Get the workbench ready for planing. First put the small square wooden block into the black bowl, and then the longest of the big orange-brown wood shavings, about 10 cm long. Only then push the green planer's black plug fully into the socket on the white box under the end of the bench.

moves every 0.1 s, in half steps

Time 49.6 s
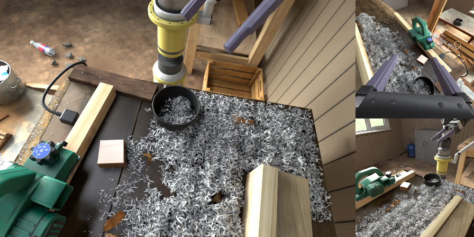C560 R513551318437554445437505578080e516487408

hold
hold
Re498508503
hold
Re496516507
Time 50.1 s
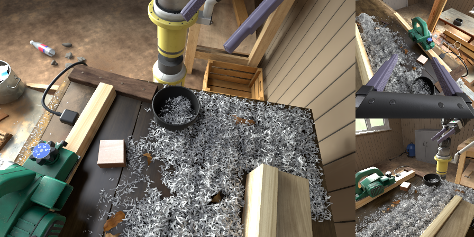C560 R513551318437554445437505578080e516488408

Re496522507
Re496522507
Re496520507
Re496520507
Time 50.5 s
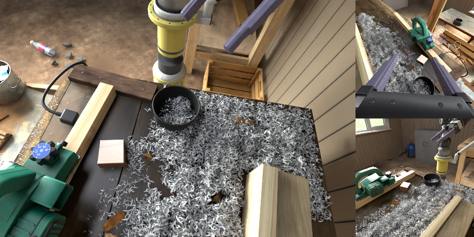C560 R513551318437554445437505578080e515493409

Re496522507
Re496524507
Re496524507
Re497524505
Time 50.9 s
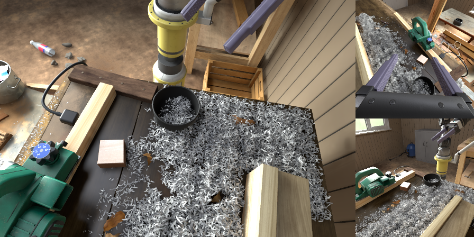C560 R513551318437555445437505578080e514498411

R496506499500498500500e494524508
R480526494503488499500e484518516
R465548488503480499500
R453566483504472501500
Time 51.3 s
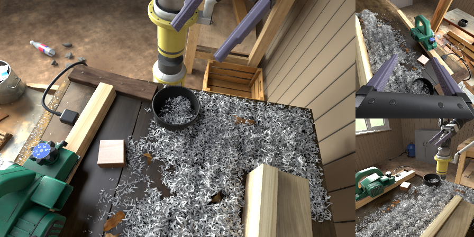C560 R509557316441555441431504572080e511502414

R447576482504468501500
R445580482506466499500
R445580482506464499500
R443580484506466499500
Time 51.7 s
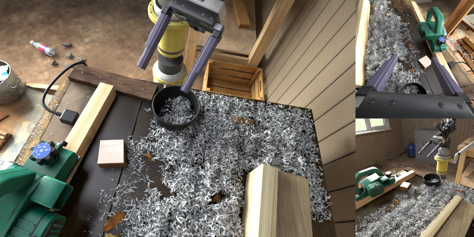C560 R497574312458558430415502552080e506506419

R445580485506466499500
R446580483506466499500
R452572485504468501500
R468550490503478499500
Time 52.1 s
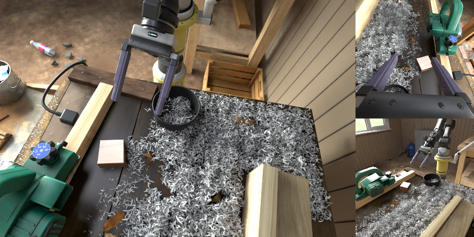C560 R486590309475561425405500532080e504514417

R482528495501488498500
R486520496502490501500
R487522498502490501500
R487522498503492499500
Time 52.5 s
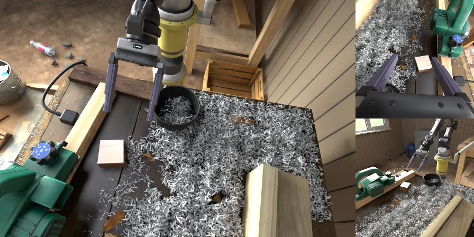C560 R481598308484562424402500520080e503519416

R484520494501492498500
R484522494500490500500
R474538492502484501500e478498457
R457558488502476501500e457498428
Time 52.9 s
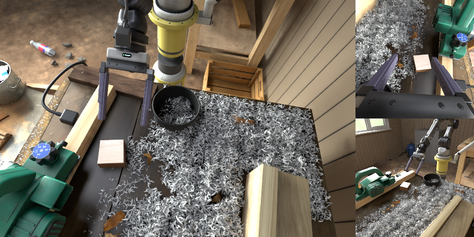C560 R477604306492564424401500511080e500520409

R456562490503474499500e447504424
R465550491504478501500e450508438
R477530494502486501500e468506462
R491512499
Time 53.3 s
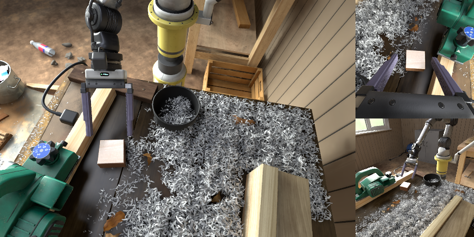C560 R469615304504565425400500495080e490521396

hold
hold
R501524484e491512474
R502546468500498500500
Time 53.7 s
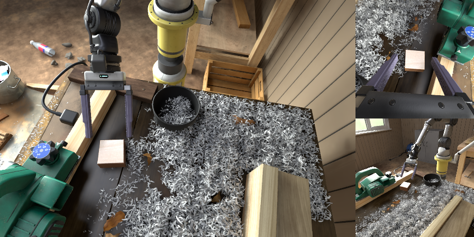C560 R469617303504565424400500495080e489522393

R502552468
R501546474e487532462
R501542481
R501536488
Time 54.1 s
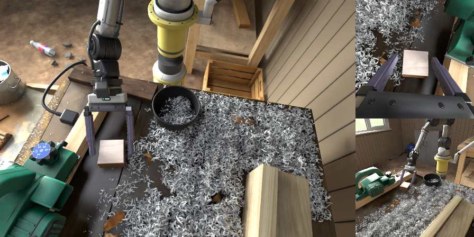C560 R469628297505565425400500493080e486530385

R501522496
hold
hold
hold
R500500500500500500494
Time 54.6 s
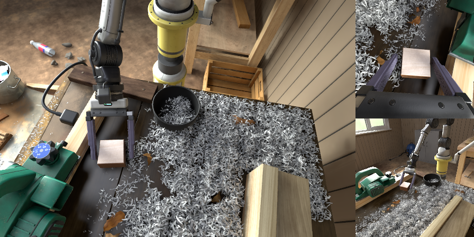C560 R469631296505565424400500494080e485532384

hold
R500500500500500500494
R500500500500500500494
hold
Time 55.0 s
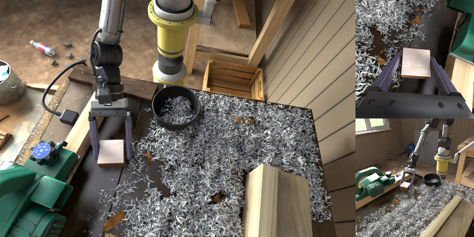C560 R469631296505565424400500494068e486532384

R500500500500500500494
hold
R500500500500500500494
hold
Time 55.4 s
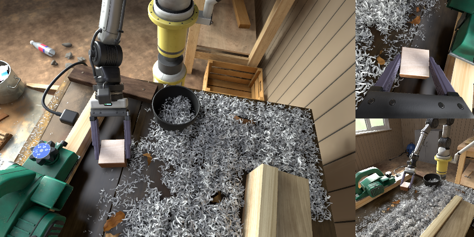C560 R469631296505565424400500494062e486532384

hold
hold
hold
hold
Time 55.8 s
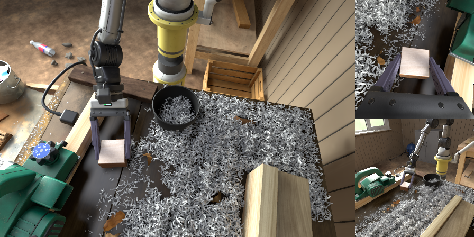C560 R469631296505565424400500494062e485532384

R499474502504500501500
R499444502507500500500
R505422503509500501500
R514418512509500501500
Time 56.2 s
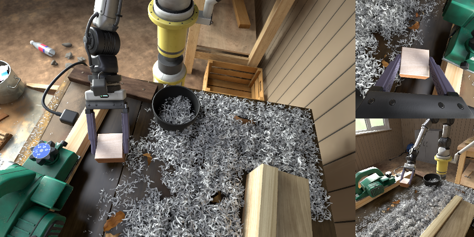C560 R469620297504569428400500494062e487522385

R539434528507500500500
R562460544506500499500
R575482553
R579498558
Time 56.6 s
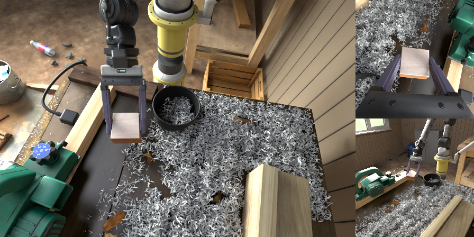C560 R481610306504572430400500494062e495511396

R579502558
R580502556
R579502555
R574502552
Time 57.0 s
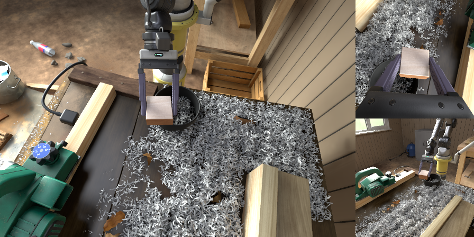C560 R499611319504572430400500494062e504514413

R560502543
R544500532
R522500517
hold
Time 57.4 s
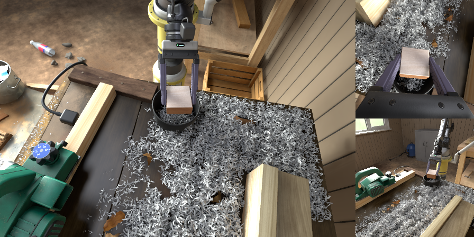C560 R509611326504572430400500494062e505518424

R501500498
hold
hold
hold
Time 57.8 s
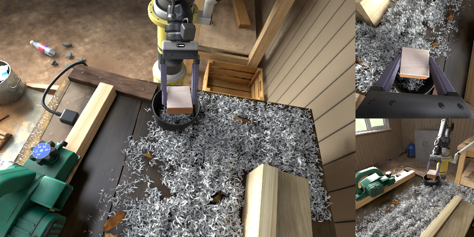C560 R509611326504572430400500494062e505518424

hold
hold
hold
hold
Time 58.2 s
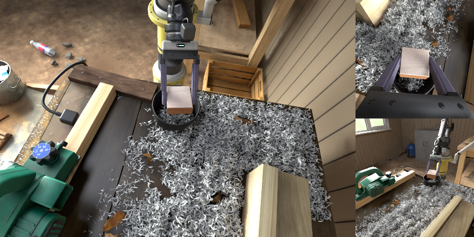C560 R509611326505572430400500494062e505518424

hold
hold
hold
hold
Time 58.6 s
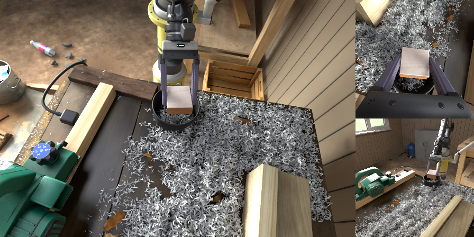C560 R509611326505572430400500494062e505518424

hold
hold
hold
hold
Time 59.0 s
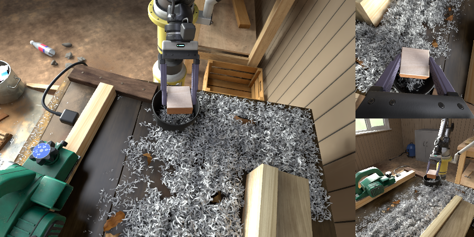C560 R509611326504572430400500494062e505518424

hold
hold
hold
hold
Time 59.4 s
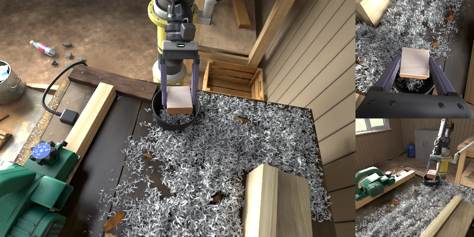C560 R509611326505572430400500494062e505518424

hold
hold
hold
hold
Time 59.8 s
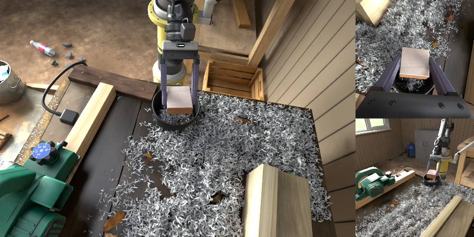C560 R509611326505572430400500494062e505518424

hold
hold
hold
hold
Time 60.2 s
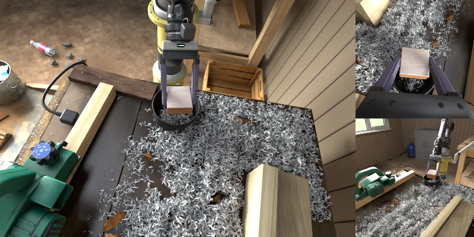C560 R509611326505572430400500494062e505518424

hold
hold
hold
hold
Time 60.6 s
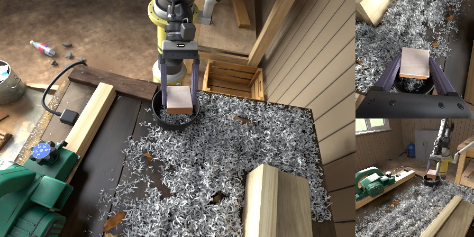C560 R509611326504572430400500494062e505518424

hold
hold
hold
hold
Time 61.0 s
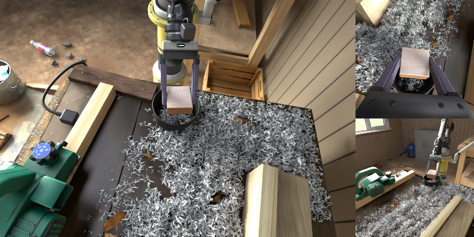C560 R509611326505572430400500494062e505518424

hold
hold
hold
hold
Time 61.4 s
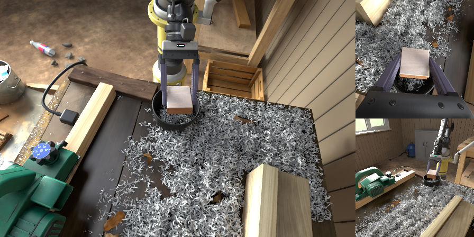C560 R509611326505572430400500494062e505518424

hold
hold
hold
hold
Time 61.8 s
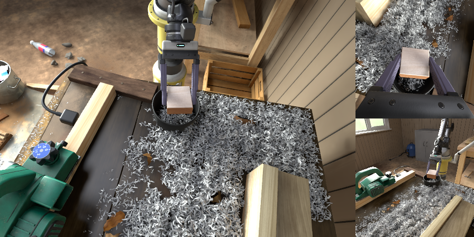C560 R509611326505572430400500494062e505518424

hold
hold
R500510500e499500490
R501520498500498500500e501502481
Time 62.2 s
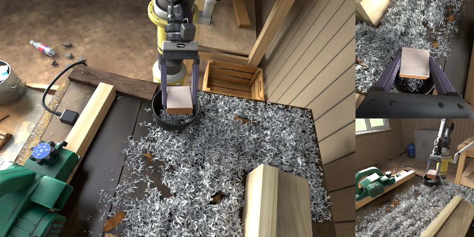C560 R509612326505572430400501494062e505518423

R499526497e500500471
R497526498e500500471
R497526498e501504474
R498540499e501508462
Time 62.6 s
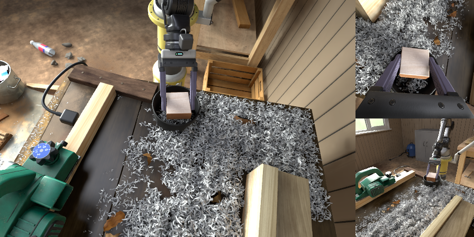C560 R509618325505572431400500493062e505518417

R498556499e501512445
R497552501501500498500e498514448
R497534501e500510464
R499518502e501504481
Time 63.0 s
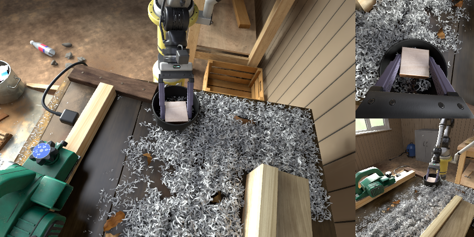C560 R508628325506572431400501493062e505521407

R502506501500500500510
R501506503502500501506
hold
hold
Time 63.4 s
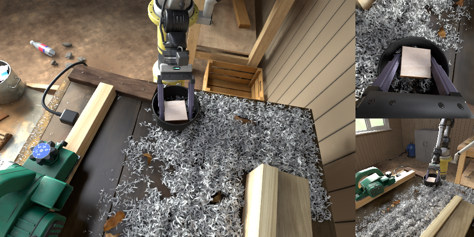C560 R508629325505572431400501493068e505521406

R500500500
hold
hold
hold
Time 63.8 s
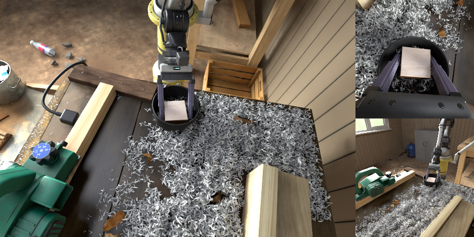C560 R508629325505572431400501493068e505521406

hold
R500496500
R501474503e500490529
R503448507e500480553
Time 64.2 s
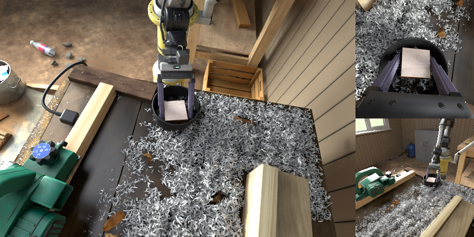C560 R508626325505572431400501493068e505520409

R513432509499494502500e502458544
R522432510501484503500
R534458506502474501500
R544488503502468501500
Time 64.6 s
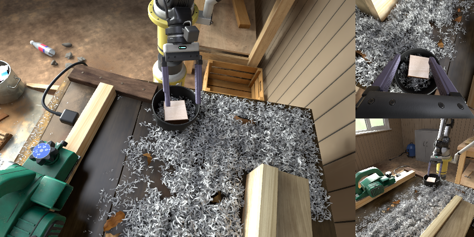C560 R513613327512572432402499482068e505509413

R547502502502466501500
R547502502500464500500
R548502503501464498500
R548504503503466499500
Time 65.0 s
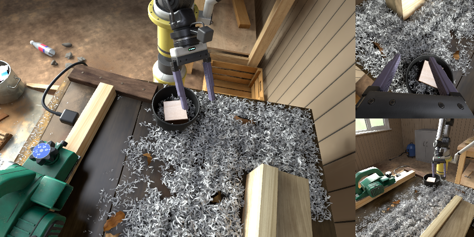C560 R524613328529573438410499456068e505505404

R545504504502466501500
R545502504502466501500
R547502505500464500500
R545502504500464500500
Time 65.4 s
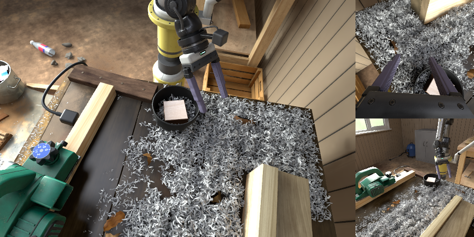C560 R534614329544574449425499434068e506504396

R545502504502466501500
R544502506502466501500
R544502506500466500500
R544502506502466501500
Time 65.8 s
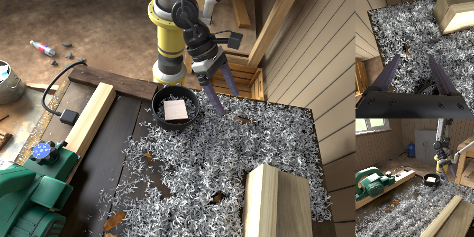C560 R544615330555575463445499416068e507504388

R542502506502466501500
R537502506503468499500
R533502505501474498500
R524500504500480500500
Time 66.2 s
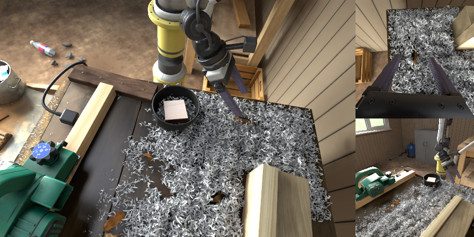C560 R553615331562575478467500406068e510505381

R513500502
hold
hold
hold
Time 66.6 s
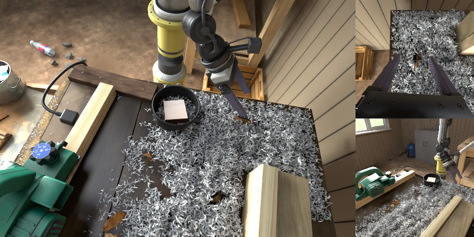C560 R555615331563576481471500404068e511505380

hold
hold
hold
hold
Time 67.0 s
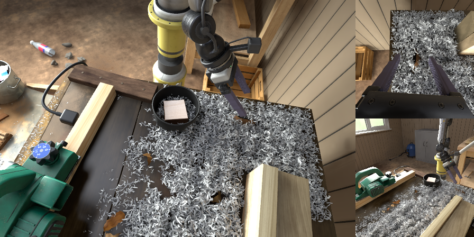C560 R554615331563576481471500404068e510505380

hold
hold
hold
hold
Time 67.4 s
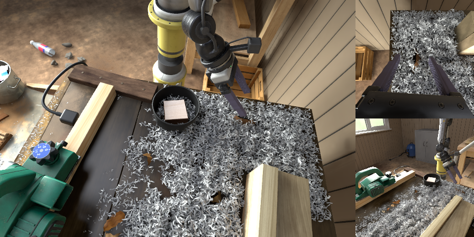C560 R554615331563576481471500404068e510505380

hold
hold
hold
hold
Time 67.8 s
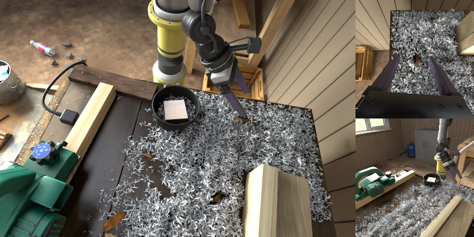C560 R554615331563576481471500404068e510505380

hold
hold
hold
hold
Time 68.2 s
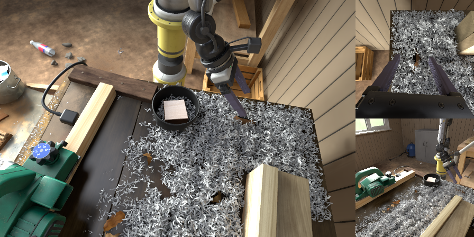C560 R554615331563576481471500404068e510505380

hold
hold
hold
hold
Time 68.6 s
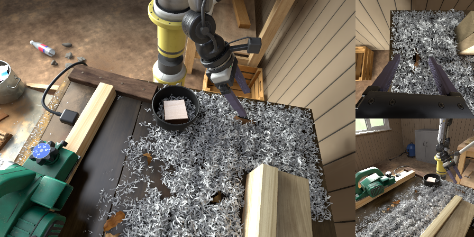C560 R554615331563576481471500404068e510505380

hold
hold
hold
hold
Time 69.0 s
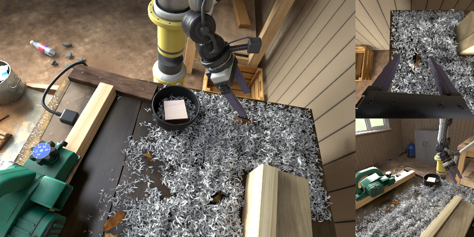C560 R554615331563576481471500404068e510505380

hold
hold
hold
hold
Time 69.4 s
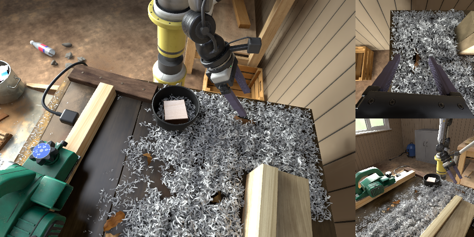C560 R554615331563576481471500404068e510505380

hold
hold
hold
hold
